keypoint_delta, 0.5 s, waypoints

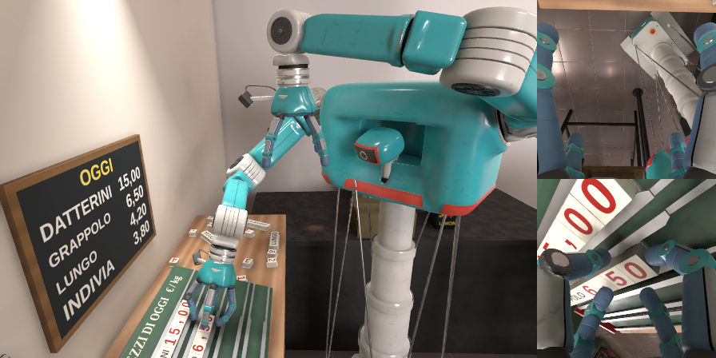R -153 495 553, -26 88 -39, 97 25 -6, 40, tips 0 -27 123, 30 0 123, 0 27 123, -26 0 123. L 44 141 583, 0 100 0, -68 0 73, 126, tips 0 73 123, 73 0 123, 0 -73 123, -73 0 123. Base. Camera 573, -1 31 95, 100 4 0

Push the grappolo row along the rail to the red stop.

R500500499489497499511503497t500491501i504500501m500509501r491500500 L500500500501501499501501499 B500500500
